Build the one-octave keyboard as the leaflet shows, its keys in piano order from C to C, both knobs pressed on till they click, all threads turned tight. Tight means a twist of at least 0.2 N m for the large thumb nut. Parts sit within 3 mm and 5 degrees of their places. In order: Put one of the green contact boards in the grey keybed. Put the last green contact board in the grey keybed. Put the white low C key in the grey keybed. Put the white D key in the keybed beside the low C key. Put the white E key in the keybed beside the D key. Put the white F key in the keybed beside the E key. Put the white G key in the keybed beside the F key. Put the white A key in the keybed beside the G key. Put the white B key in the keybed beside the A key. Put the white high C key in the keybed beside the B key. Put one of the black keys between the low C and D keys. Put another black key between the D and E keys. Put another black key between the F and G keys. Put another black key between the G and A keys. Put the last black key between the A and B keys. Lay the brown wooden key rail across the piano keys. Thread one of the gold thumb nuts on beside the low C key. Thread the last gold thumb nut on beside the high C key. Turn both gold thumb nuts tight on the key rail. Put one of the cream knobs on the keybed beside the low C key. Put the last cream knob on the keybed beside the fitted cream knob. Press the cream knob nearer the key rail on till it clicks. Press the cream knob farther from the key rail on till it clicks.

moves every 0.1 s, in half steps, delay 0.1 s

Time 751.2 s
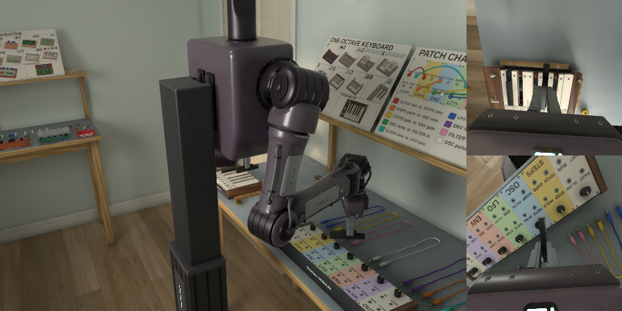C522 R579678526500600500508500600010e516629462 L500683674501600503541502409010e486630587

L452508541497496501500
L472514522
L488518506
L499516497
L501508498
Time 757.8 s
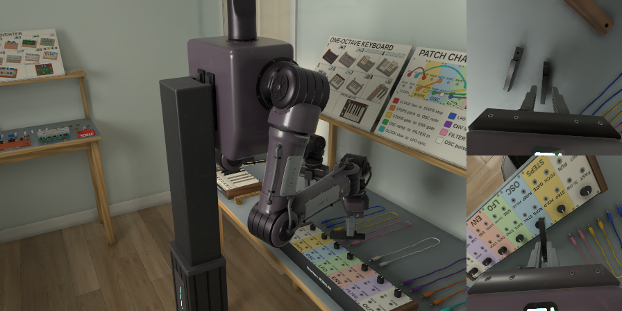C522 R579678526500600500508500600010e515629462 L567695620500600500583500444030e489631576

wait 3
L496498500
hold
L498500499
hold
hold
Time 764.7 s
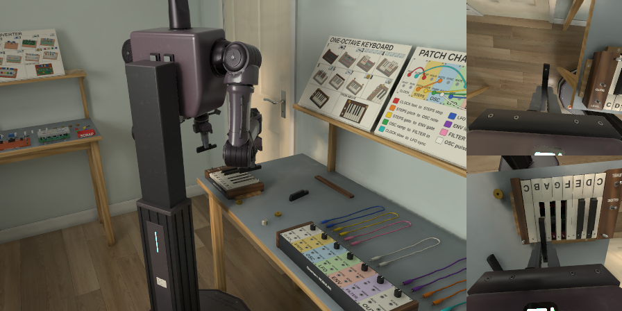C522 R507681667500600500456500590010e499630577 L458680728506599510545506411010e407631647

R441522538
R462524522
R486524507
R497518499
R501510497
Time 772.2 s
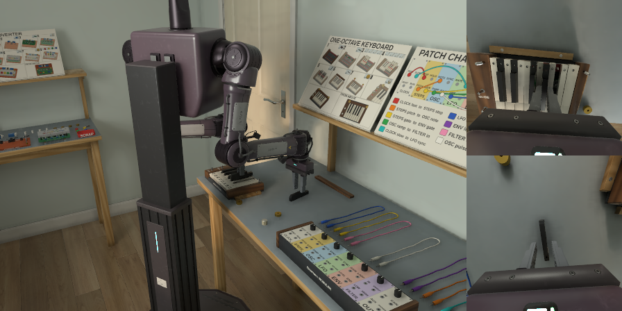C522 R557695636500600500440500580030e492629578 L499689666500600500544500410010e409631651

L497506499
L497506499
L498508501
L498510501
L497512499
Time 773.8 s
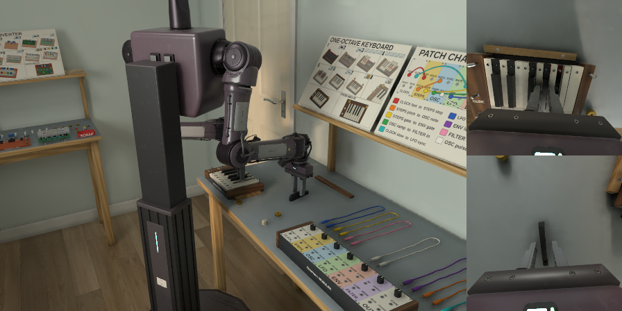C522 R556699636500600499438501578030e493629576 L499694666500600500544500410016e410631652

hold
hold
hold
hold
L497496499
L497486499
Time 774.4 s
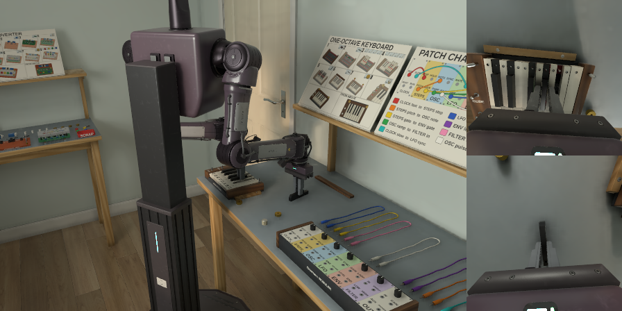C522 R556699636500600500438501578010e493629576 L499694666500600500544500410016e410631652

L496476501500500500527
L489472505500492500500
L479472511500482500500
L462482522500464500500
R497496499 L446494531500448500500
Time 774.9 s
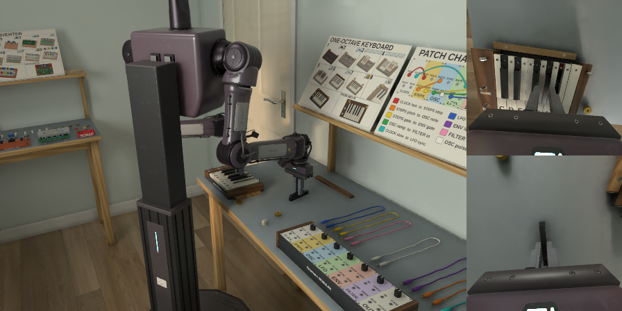C522 R556699636500600500438500578010e493629576 L496687668500600500553500415033e406631650

R497486499 L431498541500432500500
R496474501 L419500548500422500500
R484464505502502499500 L414500554500416500500
R469458511500504500500 L412500555500412500500
R442462524500506500500 L411498554500410500500
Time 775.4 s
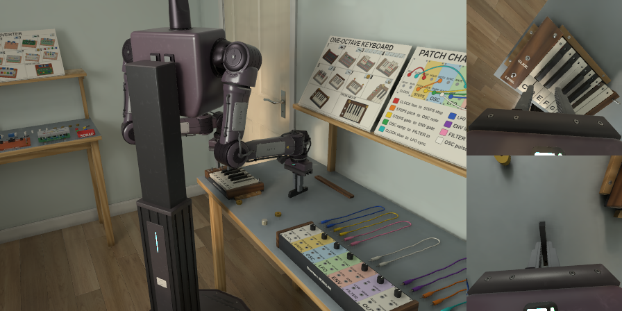C522 R554693637501600500439500579010e489629577 L475687681500600500596500471043e391629644

R419468537500508500500 L413500553501412502500
R405470541500512500500 L416500550501416502500
R399470543500512500500 L424498548501424502500
R395474545501512502500 L437500539501436502500
R396480546501512502500 L452500529500450500500
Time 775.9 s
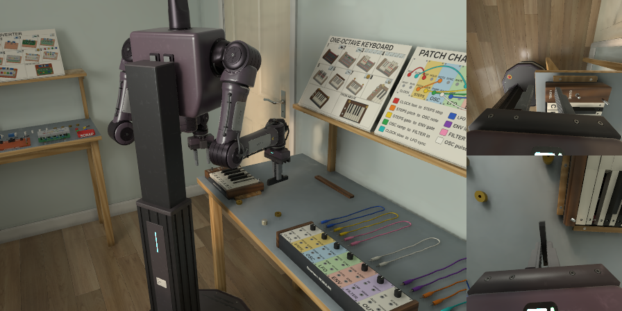C522 R533685646501600500445501584010e488627569 L454687694500600500591500542043e387627636

R396490546501512502500 L467500519500466500500
R402500543501512502500 L482498512501480502500
R418506535500510500500 L491498504
R440510525500506500500 L496500501
R467518515501504502500
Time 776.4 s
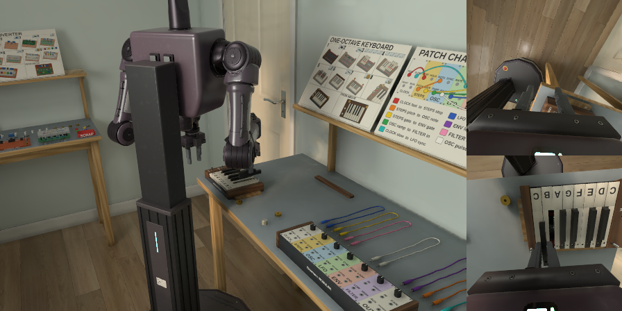C522 R506683658501600500455501589010e499628569 L446687699500600500574501567043e388626633

R488522503
R497516499
R500510500
hold
R499502498
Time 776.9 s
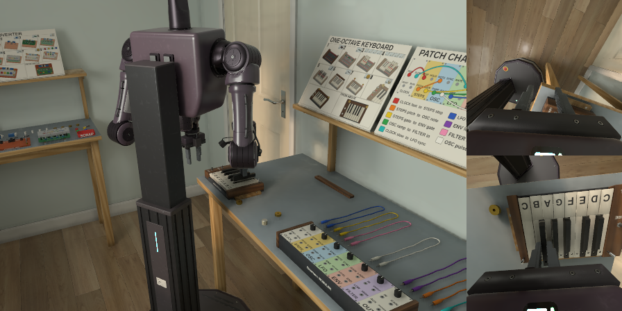C522 R502688660500600500457500590010e502629571 L446687699499600500575501567043e388626633

R499502498
hold
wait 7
R501498497
hold
R501500497
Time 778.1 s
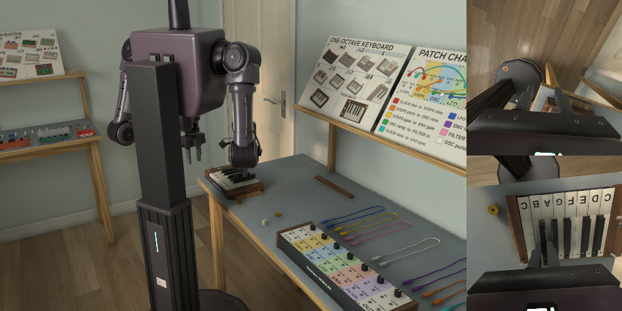C522 R502688660500600500457500590010e502629571 L446687699499600500575501566043e388626633

hold
hold
R499502498
R501504497
R501504497
R499504498
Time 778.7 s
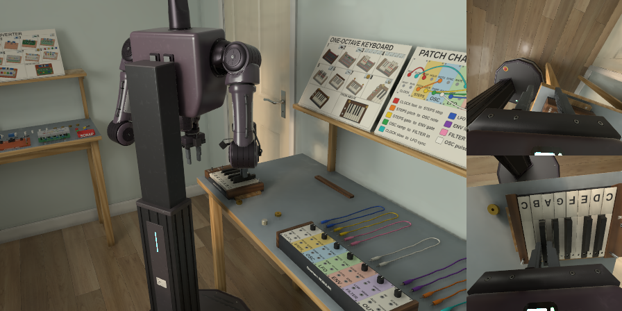C522 R502689660500600500457500590010e502629570 L446687699499600500575501566043e388626633

R499506498
R501506497
R499508498
R499512498
R501512497
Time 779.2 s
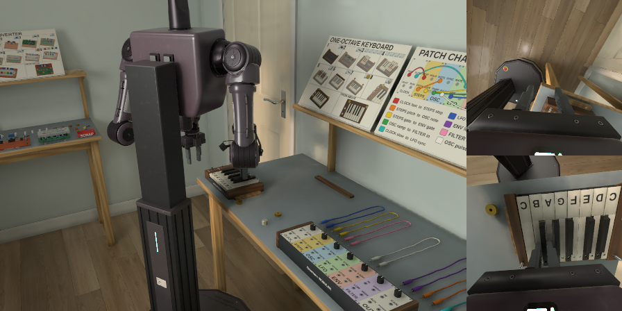C522 R502692660500600500457500590010e503629571 L446687699499600500575501566043e388626633

R501510497
R499506498
hold
hold
R499500498500500500510
R499500498500500500506
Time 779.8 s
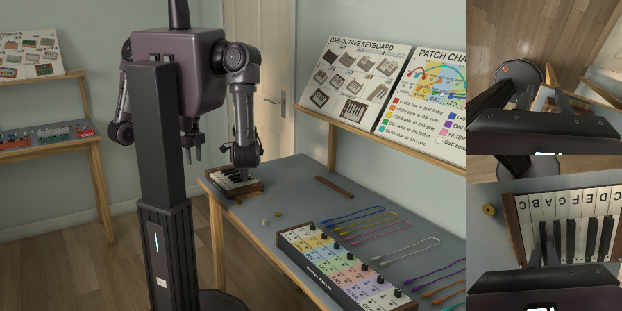C522 R502693660500600500457500590010e503629571 L446687699499600500575501566043e388626633

hold
hold
R499492498
R500478500
R511470498500504500522
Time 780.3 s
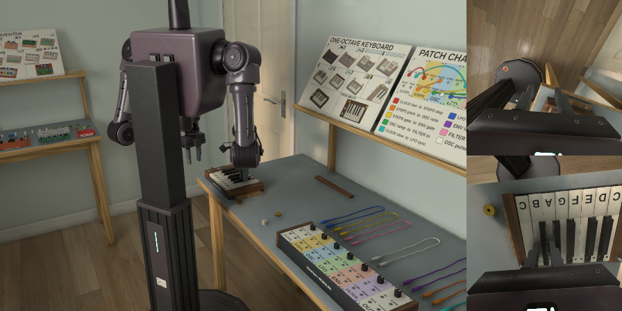C522 R502692660500600500457500590020e503629571 L446687699499600500575501566043e388626633

R527470494500514500500
R551478490500528500500
R580488491500542500500
R604498487500552500500
R619506484500560500500
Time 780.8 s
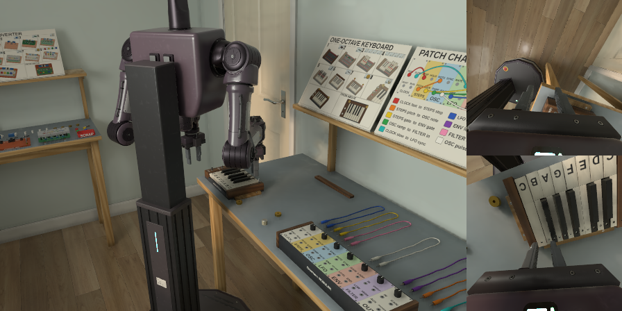C522 R516687658500600500481500598031e497628571 L446687699499600500575501566043e388626633

R625512483500564500500
R623518484499564498500
R624520485501564497500
R627520486501564497500
R626520484499566498500
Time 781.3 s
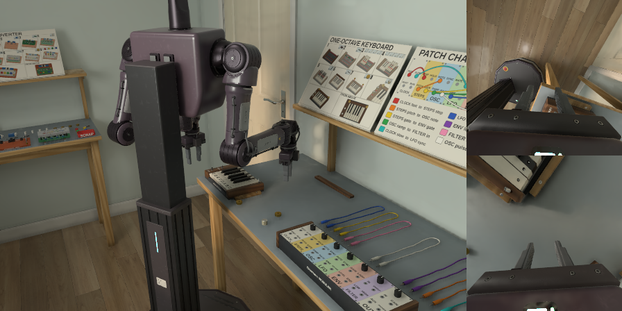C522 R554692654499600500546500589042e497631584 L446687699499600500575501566043e388626633

R628518483499566498500
R626516484501564497500
R622512485501560497500
R613508486499548498500
R604504487499528498500
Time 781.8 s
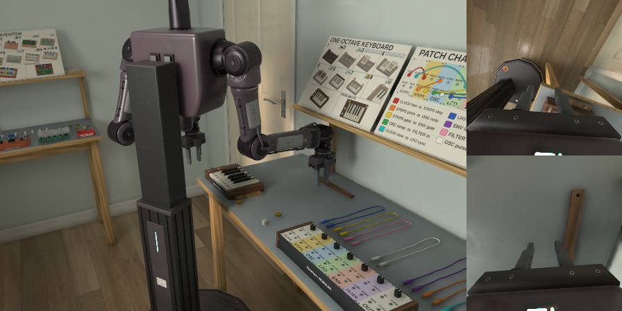C522 R585697650499600500585501552042e511631596 L446687699499600500575501566043e388626633

R579506489
R544512495502502499500
R518512498
hold
R499498498
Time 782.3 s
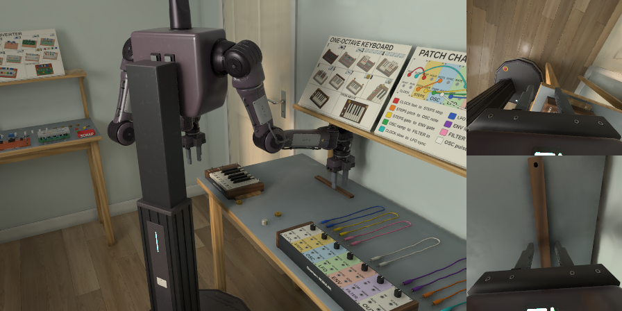C522 R600700649499600500589501545042e524627603 L446687699499600500575501566043e388626633

hold
hold
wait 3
R496496501
hold
hold
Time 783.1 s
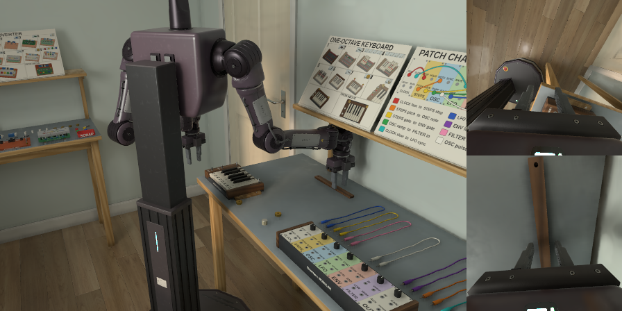C522 R600699649500600500589500545042e524627603 L446687699499600500575501566043e388626633

hold
R493502507499500498500
R489508512e498498511
R490514511
R494516506500502500460
R496512501500502500460
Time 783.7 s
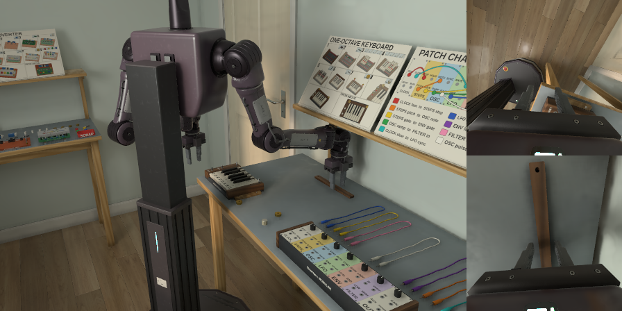C522 R598702651500600500589500545042e524627604 L446687699499600500575501566043e388626633

R497502499502500499460
hold
hold
R499498498500500500468
hold
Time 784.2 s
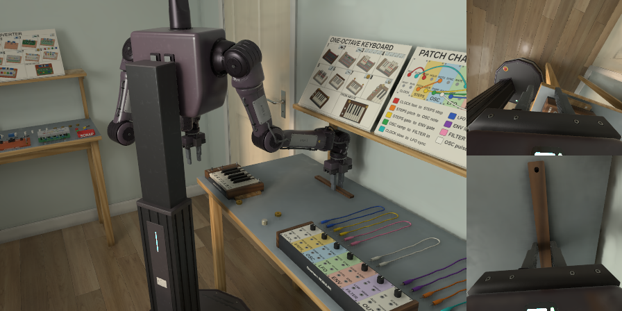C522 R598703651500600500590500545023e523627604 L446687699499600500575501566043e388626633

hold
R497496499
R497486499
R494474499
R480468499
R460470497500504500500
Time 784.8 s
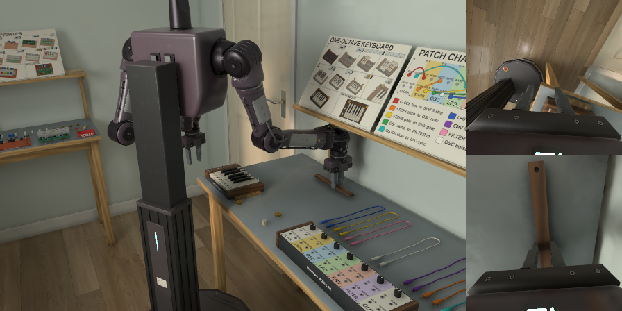C522 R598700651500600500590500545023e523627604 L446687699499600500575501566043e388626633

R436480497500522500500
R417488497500544500500
R403488499500564500500
R398484498500578500500
R391484498500586500500
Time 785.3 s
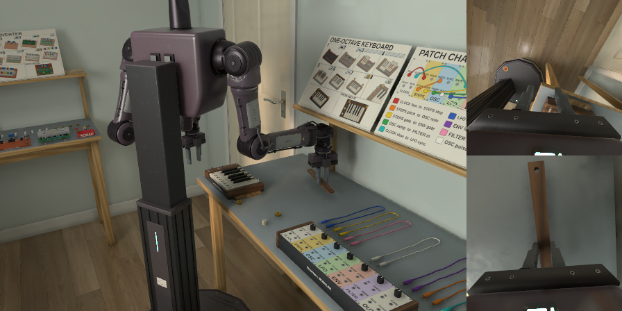C522 R577695650501600500600499507023e505631593 L446687699499600500575501566043e388626633

R385484496501590502500
R384478497503594501500
R384472497504594499500
R385468496507594500500
R386468498508594502500
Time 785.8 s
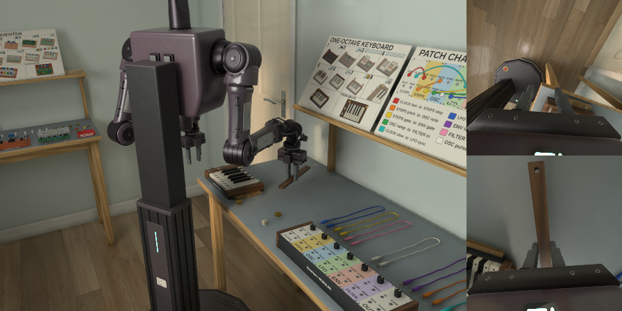C522 R545688650502600502568500427023e498630576 L446687699499600500575501566043e388626633

R388476497508592504500
R390484500509590506500e521490462
R404490522504590507500e552498499
R423494546498592508500e590506553
R447496566493590507500e588508593
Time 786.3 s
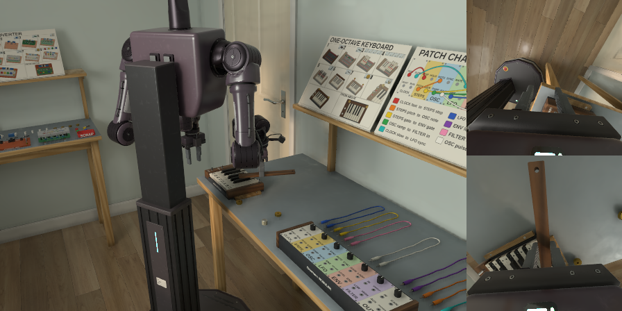C522 R518683652503600507496507400023e506628570 L446687699499600500575501566043e388626633

R466496582490586507500e548506602
R473494590493582504500e503506592
R472492585498578501500e474504577
R476492573502566499500e467502562
R482496557502550499500e471500550
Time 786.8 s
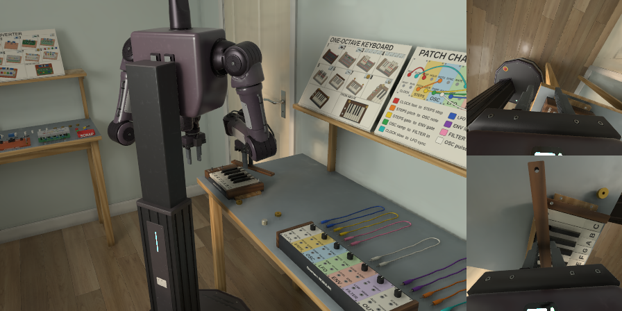C522 R506683673500600499424499435023e516630594 L446687699499600500575501566043e388626633

R491506534502532499500e473500535
R498518516500514500500
R501520504500504500500
R499514498
R501506497502500499500
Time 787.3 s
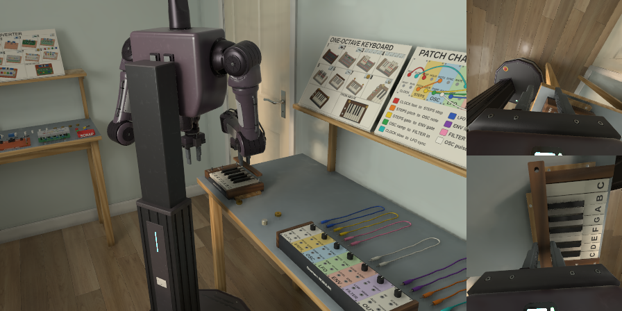C522 R503686682500600499410500457023e508630602 L446687699499600500575501566043e388626633

R502502496
R501500497
hold
hold
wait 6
R503500498
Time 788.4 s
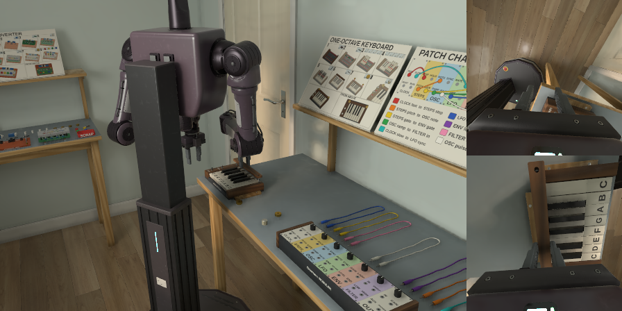C522 R503687682501600500410500457023e506630601 L446687699499600500575501566043e388626633

hold
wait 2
R499500496
R498502494
R499502496
R501504497
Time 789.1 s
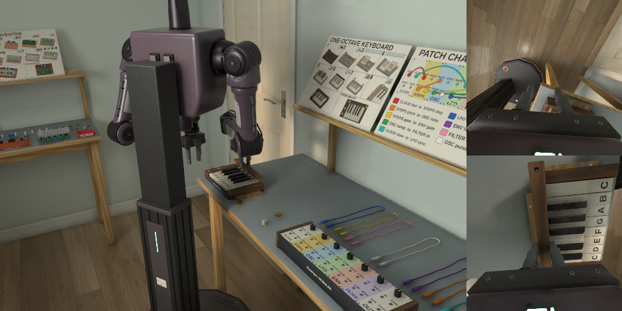C522 R504687681501600500410500457023e506630601 L446687699499600500575501566043e388626633

R501506497
R499506498
R501508497
R501512497
R501512497
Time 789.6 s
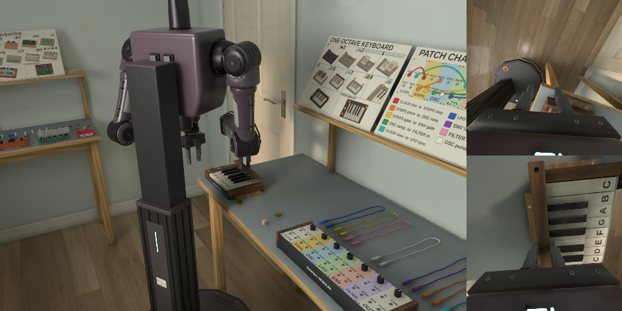C522 R504690681501600500410500456023e502630600 L446687699499600500575501566043e388626633

R501512497
R501512497
R499512498
R499508498
hold
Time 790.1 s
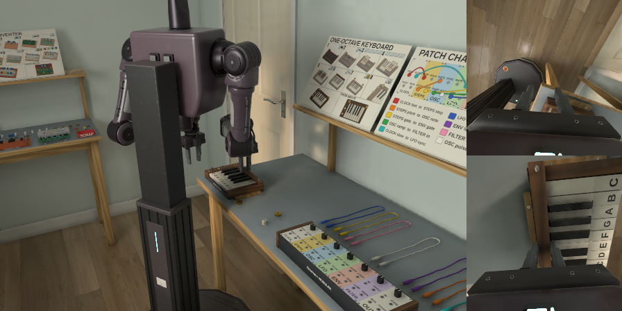C522 R504693681501600500410500457023e498630600 L446687699499600500575501566043e388626633

hold
R501500497500500500510
R501500497500500500505
hold
hold
R501500497
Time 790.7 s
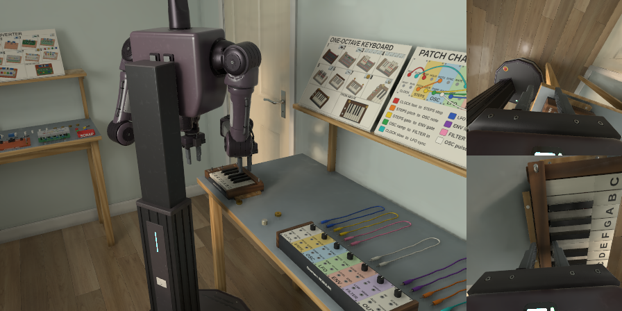C522 R504693681500600500410500457028e498630600 L446687699499600500575501566043e388626633

hold
R501492497
R499480498
R505472497500494500515
R511472491500482500500
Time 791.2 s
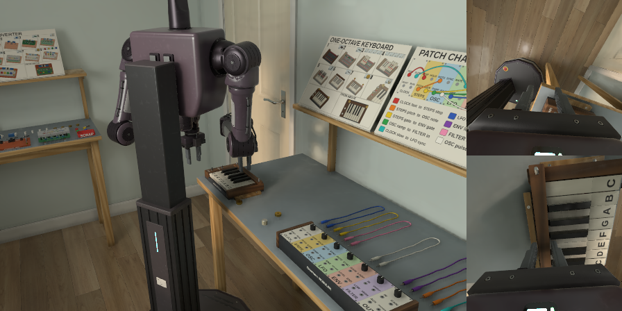C522 R504690681500600500411500455028e502630600 L446687699499600500575501566043e388626633

R524482482500466500500
R535494473500448500500
R545502466498432501500
R551506462500418500500
R556506458500412500500
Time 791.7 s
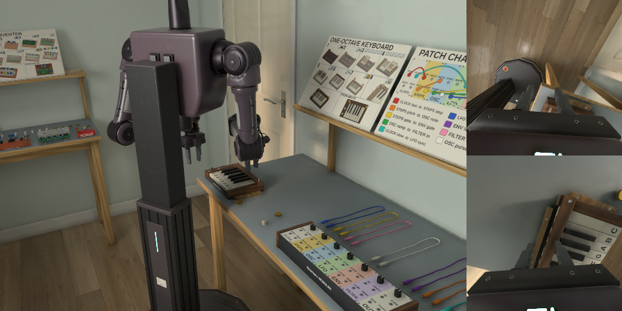C522 R513688675500600499440500420043e506631593 L446687699499600500575501566043e388626633

R558506457500410500500
R559506459500410500500
R556506458500410500500
R556506458500410500500
R557506460500410500500
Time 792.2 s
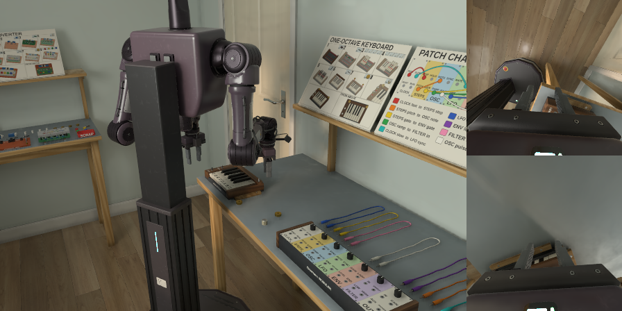C522 R531690662500600500531500405043e500630579 L446687699499600500575501566043e388626633

R557506460500410500500
R555506459500412500500
R550506463500420500500
R541504468500432500500
R531502477500450500500
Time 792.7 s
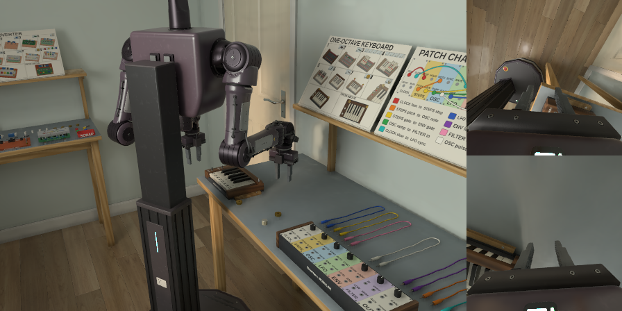C522 R544692653500600500586500449043e495630578 L446687699499600500575501566043e388626633

R519502485500468500500
R509500492499484498500
hold
hold
R499498498500500500500
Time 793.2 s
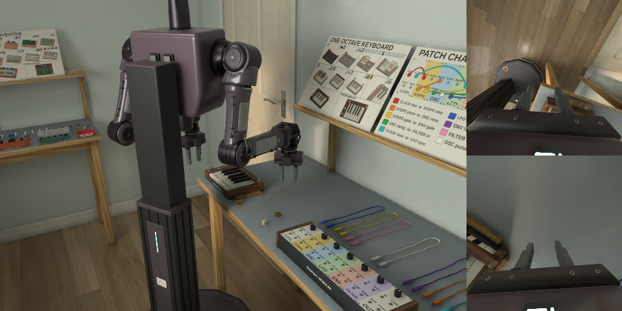C522 R548692650500600499595500469043e494630578 L446687699499600500575501566043e388626633

hold
R500500500 B500500497
B498502490
B496504479
B494505468
B493506457
B491508448
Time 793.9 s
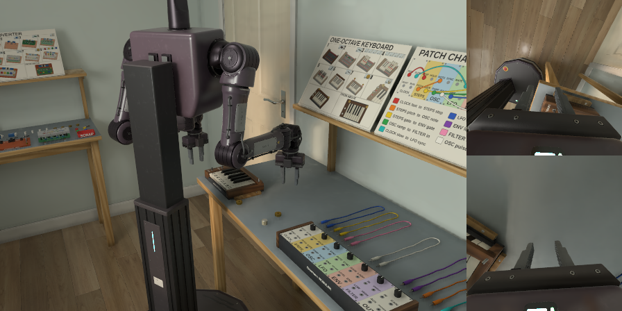C522 R549693644500600499593500463043e491630575 L450687698499600500579501562043e388626635

B490510441
R499498498 B489511435
B488512429
B487513425
B487513423
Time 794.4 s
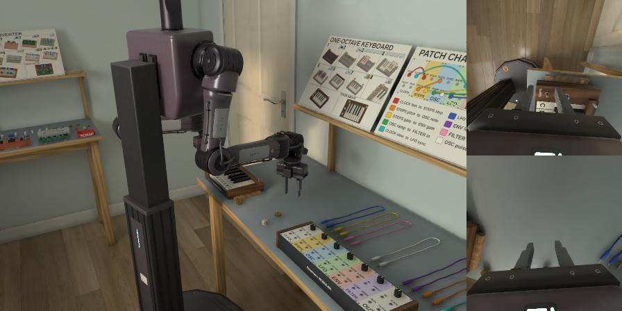C522 R547693617500600499582500443043e474630564 L463687693499600500591501542043e389626647

B487513423
B488512425
B488512428
B489511433
B490510439
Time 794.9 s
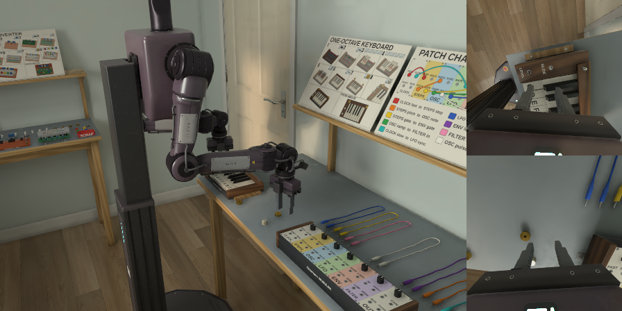C522 R535693584499600500560500420043e447630556 L479687682499600500599501511043e395626663

B491509446
B492507454
B494506464
B495504475
B497502486
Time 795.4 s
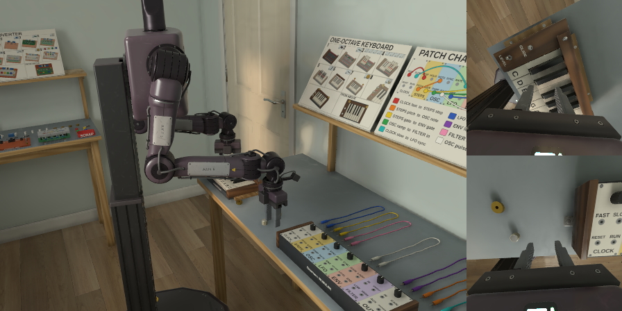C522 R524692568500600500545500411043e435630555 L486687674499600500600501494043e399626669

hold
hold
R501500504500492500500 L502500486 B500500500
R500500510500482500500 L504502468
R503500519500466500500 L508506443
